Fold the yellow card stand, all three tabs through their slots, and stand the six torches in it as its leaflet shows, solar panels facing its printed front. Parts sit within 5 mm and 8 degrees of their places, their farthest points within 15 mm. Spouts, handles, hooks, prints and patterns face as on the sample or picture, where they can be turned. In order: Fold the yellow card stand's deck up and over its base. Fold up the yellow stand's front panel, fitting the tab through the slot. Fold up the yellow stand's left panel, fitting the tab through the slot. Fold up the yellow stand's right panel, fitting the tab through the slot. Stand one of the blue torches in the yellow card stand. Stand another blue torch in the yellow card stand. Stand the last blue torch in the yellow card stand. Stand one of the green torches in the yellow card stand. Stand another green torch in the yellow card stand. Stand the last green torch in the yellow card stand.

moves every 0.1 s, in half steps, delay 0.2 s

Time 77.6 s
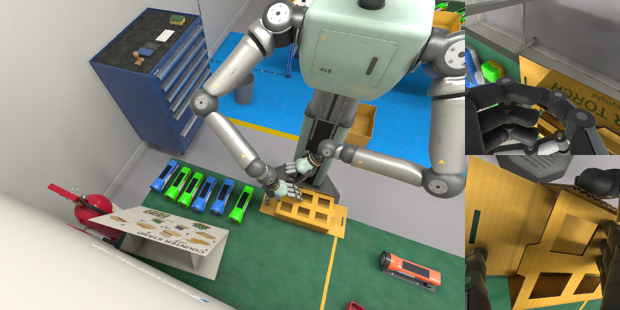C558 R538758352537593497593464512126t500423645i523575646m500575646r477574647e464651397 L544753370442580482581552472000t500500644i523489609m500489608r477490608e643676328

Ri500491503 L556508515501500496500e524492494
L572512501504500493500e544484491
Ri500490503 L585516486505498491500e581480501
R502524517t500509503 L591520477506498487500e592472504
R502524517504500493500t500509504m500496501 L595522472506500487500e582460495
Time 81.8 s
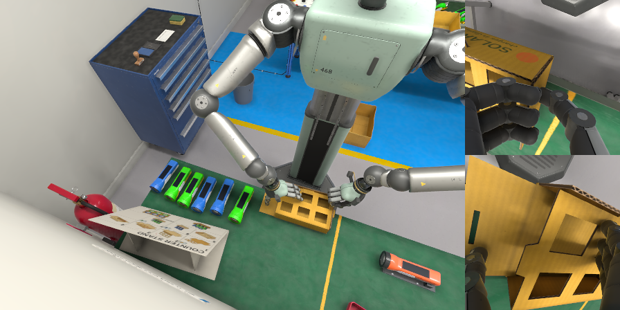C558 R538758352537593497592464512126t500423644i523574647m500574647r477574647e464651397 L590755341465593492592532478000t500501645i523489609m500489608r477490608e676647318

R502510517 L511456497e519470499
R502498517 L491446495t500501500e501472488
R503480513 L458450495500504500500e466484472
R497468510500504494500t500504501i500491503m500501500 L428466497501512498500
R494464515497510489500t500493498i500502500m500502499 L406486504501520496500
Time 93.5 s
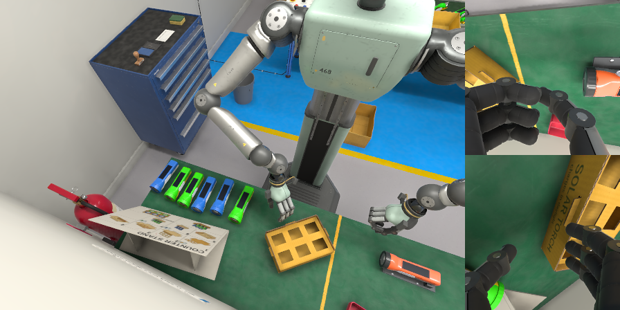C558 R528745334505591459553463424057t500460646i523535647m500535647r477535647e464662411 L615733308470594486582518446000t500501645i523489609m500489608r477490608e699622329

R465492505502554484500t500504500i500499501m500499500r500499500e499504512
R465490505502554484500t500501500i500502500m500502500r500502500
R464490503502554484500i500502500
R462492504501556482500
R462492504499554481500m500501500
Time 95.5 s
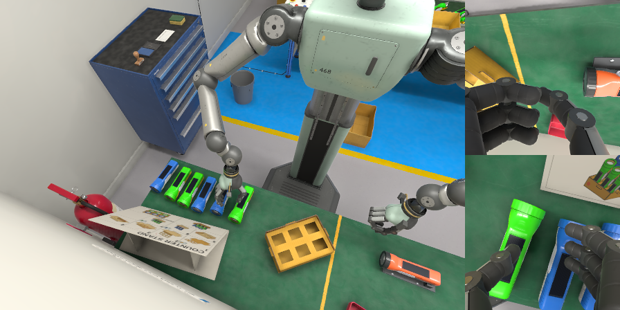C558 R479743346490593465401491505052t500464645i523534646m500534646r477534647e460664442 L615733308470594486582518446000t500501645i523489609m500489608r477490608e699622329

R460506533498532493500e553542535
R473504522499522496500e536528520
R487500511499510498500e519514507
hold
hold
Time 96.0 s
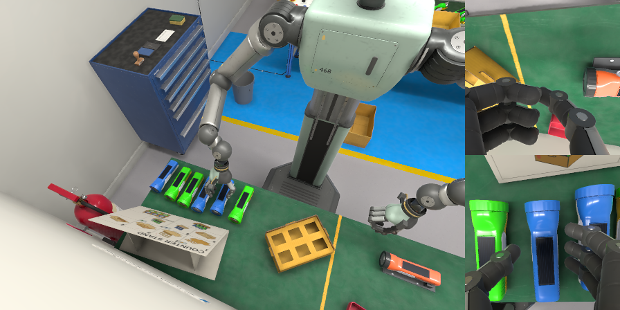C558 R468745354488593466406500535052t500464645i523534646m500534646r477534647e474677455 L615733308470594486582518446000t500501645i523489609m500489608r477490608e699622329

hold
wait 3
R502498501
hold
hold
R498510499507502498500e517520476
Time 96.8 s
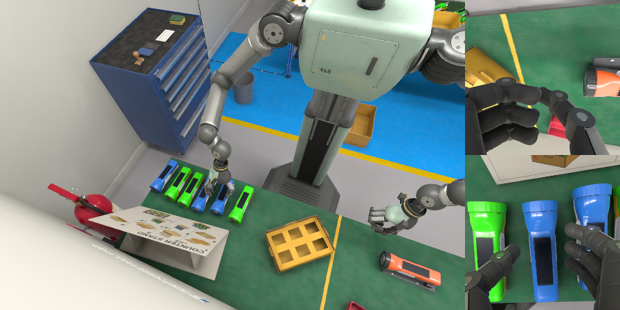C558 R468745354487593466407500536052t500464645i523534646m500534646r477534647e475677455 L615733308470594486582518446000t500501645i523489609m500489608r477490608e699622328

R498522499516502494500e534538449
R500538500525500490500e546544421
R501548498530498489500e543536402
R503546497528498489500e526518410
R502538499523500492500t500501500i500498500m500498500r500498500
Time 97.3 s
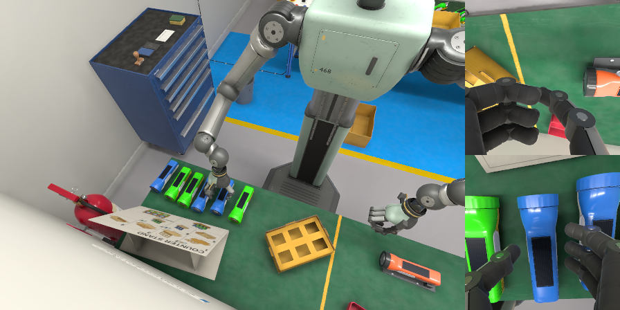C558 R468751354492598479407500536052t500464645i523534646m500534646r477534647e481684446 L615733308470594486582518446000t500501645i523489609m500489608r477490608e699622328

R499526502516500494500t500505500i500495500m500495500r500495500
R499516504509500496500t500508500i500492500m500492500r500492500
R499506504504500499500t500504500i500499500m500498500r500499500
Rt500505499i500498499m500498499r500498499
Rt500512497i500494499m500495499r500495499
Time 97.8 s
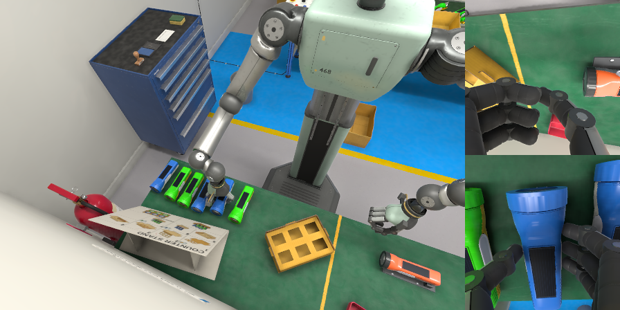C558 R468760354499600495407500536043t500468645i523530647m500529646r477529647e484685429 L615733308470594486582518446000t500501645i523489609m500489608r477490608e699622329

Rt500520494i500489498m500490498r500490498
Rt500520494i500489498m500489498r500490498
Rt500521493i500487497m500487497r500487497
R499488502493500502500i500487497
R501472502486500507500
R500448506475500510500
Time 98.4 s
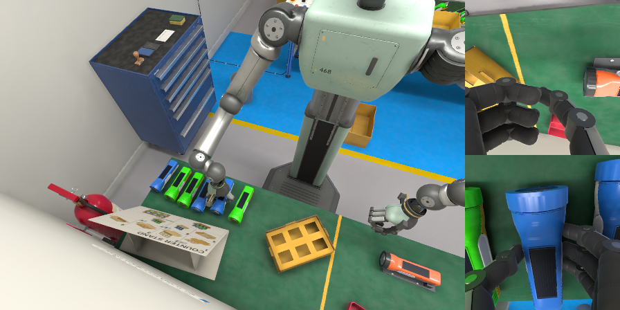C558 R468760354498600495407500536039t500471644i523529646m500528646r477529646e484685429 L615733308470594486582518446000t500501645i523489609m500489608r477490608e699622329

R503426505468500512500
R516416500463498513500
R536418489460494510500
R566436472462488504500e563522565
R590450458462484502500e595534548
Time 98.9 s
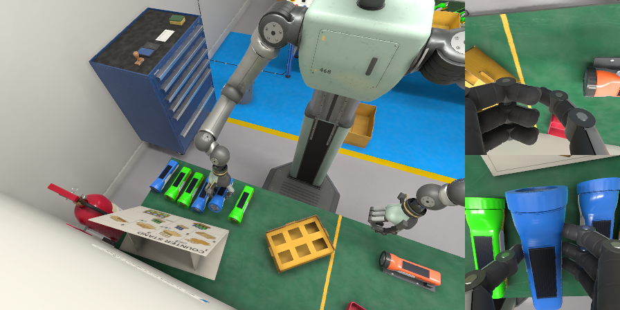C558 R469745353489595472406500535039t500471644i523529646m500528646r477528646e486686447 L615733308470594486582518446000t500501645i523489609m500489608r477490608e699622329

R602460453464484503500
R604460453465484501500
R604462453463482500500
R604464453463482500500
R604468453463482500500
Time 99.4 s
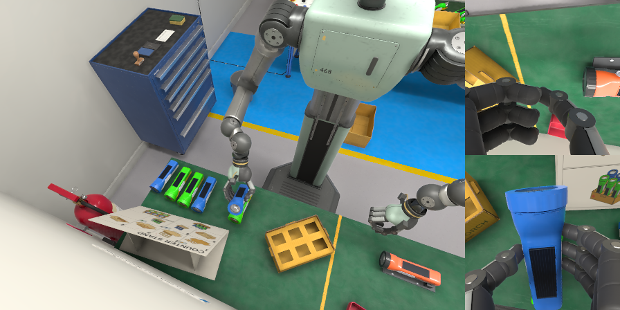C558 R492730342493580440403507521039t500471644i523529646m500528646r477528646e503691462 L615733308470594486582518446000t500501645i523489609m500489608r477490608e699622328

R604474452463480500500
R609480449460480502500
R611488449460480502500
R611494451461480500500e541512480
R609498449461480500500e534512468
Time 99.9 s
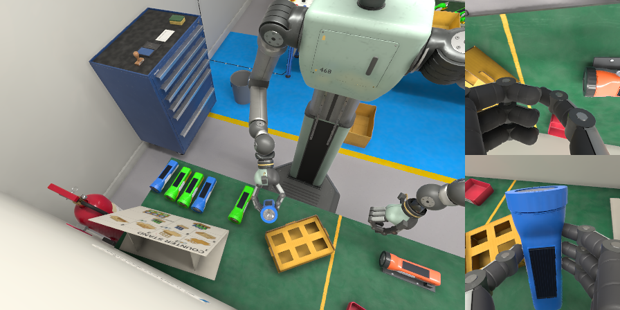C558 R520722328505555416401510501039t500471644i523529646m500528646r477528646e516693467 L615733308470594486582518446000t500501645i523489609m500489608r477490608e699622328

R610502447461480500500e534514457
R609504449463480500500e531514448
R607502450463480500500e524514440
R599502454465482499500e522512435
R573500468475486500500
